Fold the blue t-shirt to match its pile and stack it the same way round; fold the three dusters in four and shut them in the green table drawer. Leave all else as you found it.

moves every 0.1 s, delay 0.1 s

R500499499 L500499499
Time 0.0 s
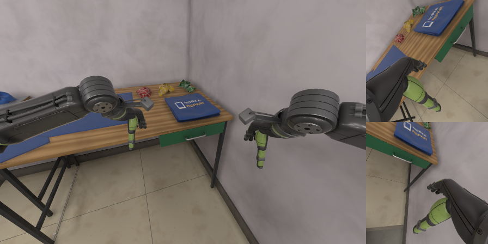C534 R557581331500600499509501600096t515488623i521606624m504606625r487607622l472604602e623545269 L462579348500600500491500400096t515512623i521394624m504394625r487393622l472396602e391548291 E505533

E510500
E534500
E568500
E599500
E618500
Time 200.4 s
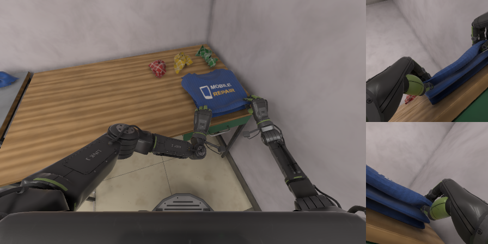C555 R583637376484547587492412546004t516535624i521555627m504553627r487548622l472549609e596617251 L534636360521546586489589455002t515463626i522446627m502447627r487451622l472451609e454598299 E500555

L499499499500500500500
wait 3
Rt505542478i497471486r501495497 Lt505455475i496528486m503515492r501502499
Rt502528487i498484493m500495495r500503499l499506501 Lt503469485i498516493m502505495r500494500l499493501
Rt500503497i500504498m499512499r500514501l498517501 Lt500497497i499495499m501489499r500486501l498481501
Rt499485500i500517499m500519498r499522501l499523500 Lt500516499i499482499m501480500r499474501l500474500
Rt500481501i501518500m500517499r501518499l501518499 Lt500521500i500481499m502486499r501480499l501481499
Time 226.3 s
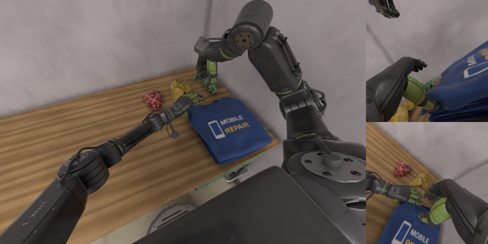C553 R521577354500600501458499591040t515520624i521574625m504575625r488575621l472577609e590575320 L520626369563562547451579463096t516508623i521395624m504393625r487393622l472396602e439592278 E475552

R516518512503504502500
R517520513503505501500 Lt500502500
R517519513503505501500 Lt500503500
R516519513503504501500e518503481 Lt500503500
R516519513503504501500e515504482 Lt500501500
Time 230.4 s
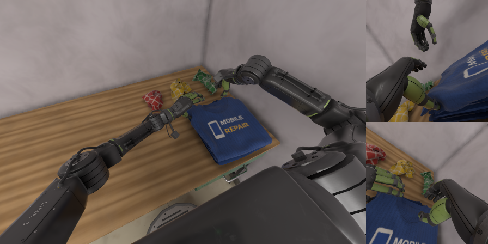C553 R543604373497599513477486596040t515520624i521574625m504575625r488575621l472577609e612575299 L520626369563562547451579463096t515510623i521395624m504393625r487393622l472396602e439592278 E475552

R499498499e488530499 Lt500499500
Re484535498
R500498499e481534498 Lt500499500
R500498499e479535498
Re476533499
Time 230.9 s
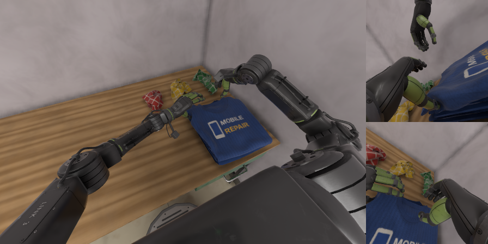C553 R543604373497599513477486596040t515520624i521574625m504575625r488575621l472577609e606589299 L519626369563562547451579463096t516508623i521395624m504393625r487393622l472396602e439592278 E475552

R500499499e474531499
R500499499e478523499
Re489512500
hold
hold
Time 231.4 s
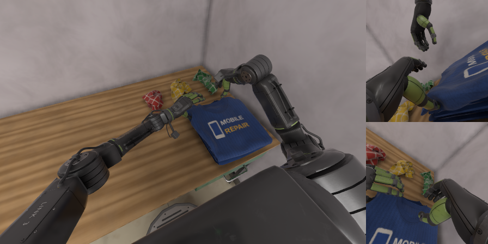C553 R543604373497599513477486596040t515520624i521574625m504575625r488575621l472577609e595602298 L520626369563562547451579463096t516508623i521395624m504393625r487393622l472396602e439592278 E475552

hold
hold
hold
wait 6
R505503501501501500500
R511508504
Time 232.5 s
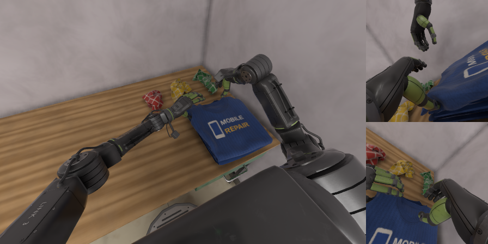C553 R544604373497599513477486596040t515520624i521574625m504575625r488575621l472577609e595601298 L520626369563562547451579463096t516508623i521395624m504393625r487393622l472396602e439592278 E475552

R518515507500501500500
R522519508499502500500
R522520508499502500500
R521518508499502500500
R519518508499502499500
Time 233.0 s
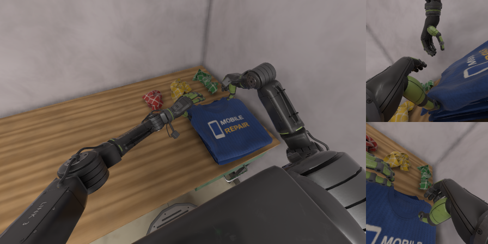C553 R554613377497599512480487597040t515520624i521574625m504575625r488575621l472577609e598603292 L520626369563562547451579463096t516508623i521395624m504393625r487393622l472396602e439592278 E475552

R517517507499502499500
R516516506499501499500
R514515506499501500500
R512514505498501500500 Lt501500500
R509514504498500499500
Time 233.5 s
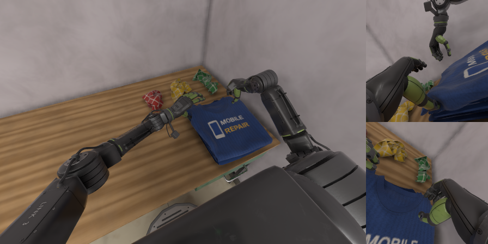C553 R563623381498600510483490598040t515520624i521574625m504575625r488575621l472577609e599604289 L520626369563562547451579463096t516508623i521395624m504393625r487393622l472396602e439592278 E475552

R507513503498500499500
R507512503497500499500
R506510503496500499500
R505509502496500499500
R503507501497500499500
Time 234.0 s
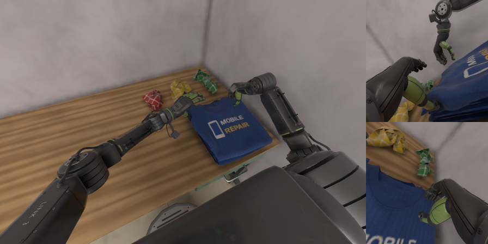C553 R567631383500600503482497598040t515520624i521574625m504575625r488575621l472577609e599604290 L519626369563562547451579463096t516508623i521395624m504393625r487393622l472396602e439592278 E475552

R502504500498500500500
R501501499
Lt500499500
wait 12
Lt499499500
hold
hold
Lt500499501
hold
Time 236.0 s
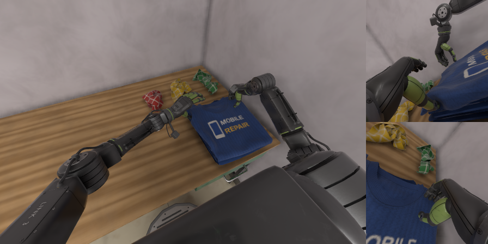C553 R568633383500600501482499598040t515520624i521574625m504575625r488575621l472577609e599603291 L520626369563562547451579463096t515507623i521395624m504393625r487393622l472396602e439592278 E475552

hold
Lt500501499
Lt500501499
hold
Lt501500501
Lt500502501
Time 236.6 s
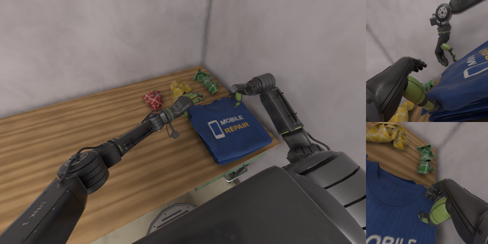C553 R568633383500600501482499598040t515520624i521574625m504575625r488575621l472577609e599603291 L520626369563562547451579463096t515508623i521395624m504393625r487393622l472396602e439592278 E475552

Lt500503500
Lt500504499
Lt500504499
hold
Lt500502499
hold
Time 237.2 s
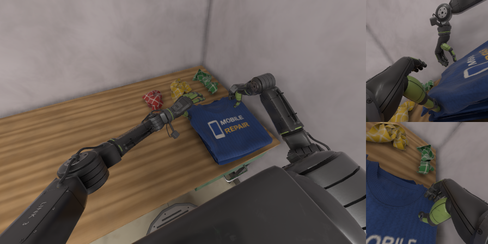C553 R568633383500600501482499598040t515520624i521574625m504575625r488575621l472577609e599603291 L520626369563562547451579463096t515513623i521395624m504393625r487393622l472396602e439592278 E475552

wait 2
Lt501499500
Lt501498500
Lt501497501
Lt500496501
Lt500496501
Lt500495501
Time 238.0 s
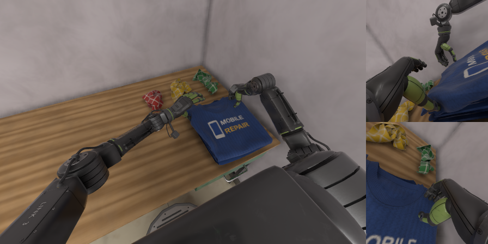C553 R568633383500600501482499598040t515520624i521574625m504575625r488575621l472577609e599603291 L520626369563562547451579463096t515511623i521395624m504393625r487393622l472396602e439592278 E475552

Lt501496501
hold
Lt501500500
R500500499
R500501499
R500503499 Lt499503500
R500504499 Lt499504500
